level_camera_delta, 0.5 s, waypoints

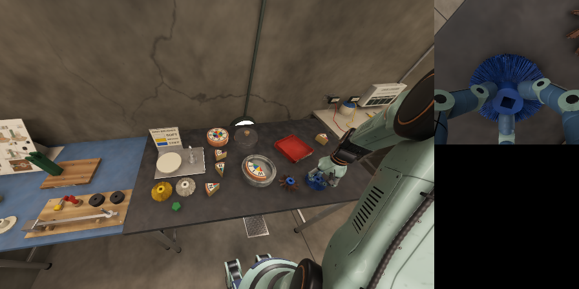R 463 596 332, 0 100 0, -44 0 90, 27, tips 0 -19 146, 18 11 146, -21 12 146. Base. Camera 628, 0 73 68, 100 0 0

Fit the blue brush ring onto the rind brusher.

R497452501500500500485t500527484i467481475m534481476 B500500500
